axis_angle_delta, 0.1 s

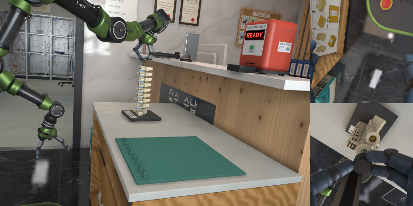R 611 208 1064, -5 9 -99, 60 -80 -10, 19, tips 0 -19 130, 12 15 130, -12 19 131. L 165 227 548, 24 2 -97, -97 -7 -24, 126, tips 0 75 145, 12 -74 147, -12 -74 147. Base. Camera 172 -1076 1118, 38 90 -21, 93 -36 9

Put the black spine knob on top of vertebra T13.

right position: 0.3 0.2 -0.6; gripper: 0.4; thumb: 0.0 0.5 -0.2; index: 0.0 -0.3 -0.2; middle: 0.0 -0.8 -0.4
left position: 0.0 0.0 0.0; rotation: 0.97 -0.26 -0.03 0.1
base: 0.0 0.0 0.0
